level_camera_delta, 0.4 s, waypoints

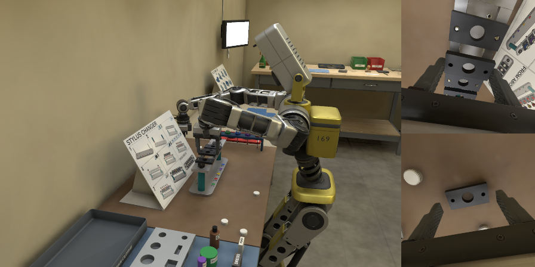R -91 668 1634, 0 100 0, -5 0 100, 89. L 32 561 1297, 4 99 16, -96 0 27, 73. Base. Camera 707, 0 35 94, 100 0 0

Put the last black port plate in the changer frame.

R500525500 L500515500500500500490 B500500500
